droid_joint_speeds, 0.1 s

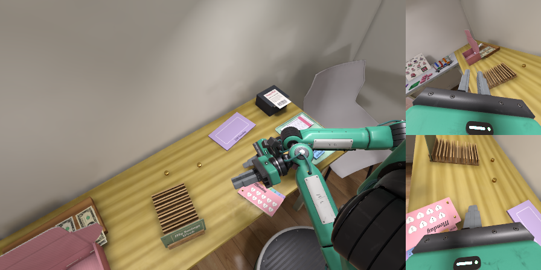R joints 13 16 -51 90 -140 39 -48, 490 70 73, 33 70 -64, 94 -18 29, 0. L joints -15 -9 -29 113 -94 -97 -137, 387 222 263, 32 92 -21, 74 -38 -55, 18. Torso joints 844. Base. Camera 134 478 983, 52 -31 -80, -59 -81 -6

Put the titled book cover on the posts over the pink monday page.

[0.00, 0.00, 0.00, 0.00, 0.00, 0.00, 0.00, 1.00, 0.08, 0.02, 0.42, -0.13, 0.44, 0.06, 0.74, 0.84, 0.000, 0.000, 0.000, 0.00]
